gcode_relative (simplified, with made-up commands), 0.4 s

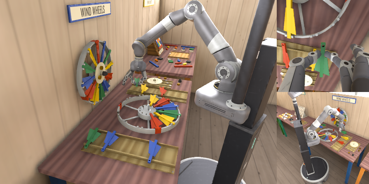R 635 136 928, 4 2 -100, 77 64 4, 8, tips 0 -17 175, 30 95 176, 0 14 178, -30 102 173. Base. Camera -291 1059 1520, 63 -63 -46, -70 -71 2

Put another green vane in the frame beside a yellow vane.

G91 G1 X-82.5 Y38.1 Z0.3 A-0.7 B-0.6 C10.2 S0.0
M100 (thumb) 0.0 -3.2 1.0
M100 (middle) 0.0 4.6 2.0
M100 (ring) 0.0 -3.1 1.6
